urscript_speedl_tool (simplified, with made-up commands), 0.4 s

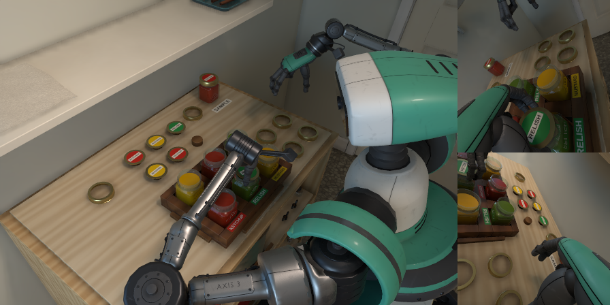R 225 625 960, 0 100 0, -99 0 -16, 89, tips 15 -6 125, 24 99 126, 6 99 126, -10 40 66, -22 39 59. L 78 685 650, 0 100 6, -11 6 -99, 60, tips 15 -9 124, 24 -85 125, 6 -84 126, -10 -40 65, -21 -39 59. Base. Camera 812, 3 69 72, 100 -4 0

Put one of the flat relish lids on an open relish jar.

right: speedl(in_tool([0.000, 0.000, 0.000, 0.00, 0.00, 0.00]), a=5)
right: rq_move(18)
right: set_thumb([0.000, 0.000, 0.000])
right: set_index([0.000, 0.000, 0.000])
right: set_middle([0.000, 0.000, 0.000])
right: set_ring([0.000, 0.000, 0.000])
right: set_little([0.000, 0.000, 0.000])
left: speedl(in_tool([-0.001, 0.000, 0.013, 0.00, 0.00, 0.00]), a=5)
left: rq_move(102)
left: set_thumb([0.002, -0.002, 0.000])
left: set_index([0.000, 0.000, 0.000])
left: set_middle([0.000, 0.000, 0.000])
left: set_ring([0.000, 0.000, 0.000])
left: set_little([0.000, 0.000, 0.000])
set_base([0.000, 0.000, 0.000])
